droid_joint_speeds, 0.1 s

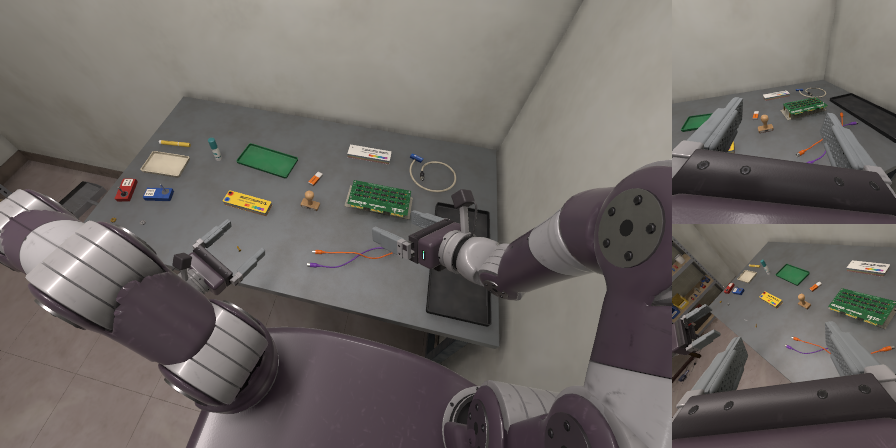R joints -4 -7 46 128 -58 -52 -152, 376 -12 376, 50 71 -50, 71 -66 -23, 94. L joints 76 45 45 109 -97 -83 150, 319 316 277, 92 -38 -7, -39 -90 -19, 94. Torso joints 861. Base. Camera 10 22 923, 53 13 -84, 25 -97 0

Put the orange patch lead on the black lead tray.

[-0.03, 0.01, 0.00, -0.01, 0.02, 0.01, 0.00, 0.00, -0.01, 0.01, -0.01, -0.02, 0.00, 0.00, 0.02, 0.00, 0.000, 0.000, 0.000, 0.00]
